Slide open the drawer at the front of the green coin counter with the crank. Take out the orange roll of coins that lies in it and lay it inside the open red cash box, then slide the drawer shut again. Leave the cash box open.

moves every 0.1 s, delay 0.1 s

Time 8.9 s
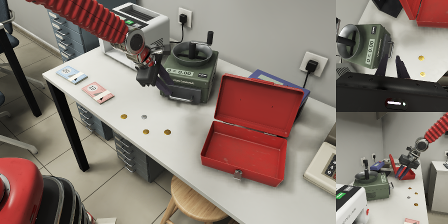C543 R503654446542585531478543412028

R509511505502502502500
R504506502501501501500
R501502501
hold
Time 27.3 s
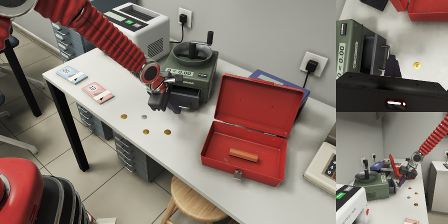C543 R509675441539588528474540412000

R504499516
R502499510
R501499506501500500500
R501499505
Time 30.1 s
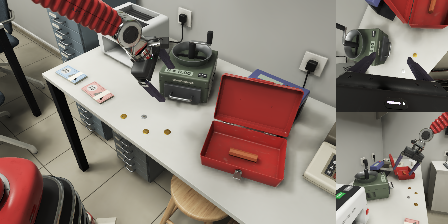C543 R499641438540586531475543414122

hold
hold
hold
hold
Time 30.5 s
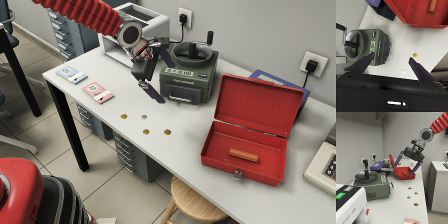C543 R499641438540586531475543414128

hold
hold
hold
hold
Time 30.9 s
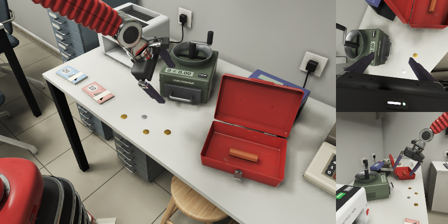C543 R499641438540586531475543414128

done
